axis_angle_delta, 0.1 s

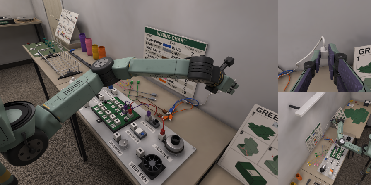R 912 -317 1112, 84 -18 -50, -21 -98 0, 15. Base. Camera 269 -472 1450, 56 60 -57, 74 -67 3

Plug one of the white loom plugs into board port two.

position: 0.4 3.8 2.5; rotation: -1.00 -0.02 -0.02 0.5; gripper: 0.0
base: 0.0 0.0 0.0
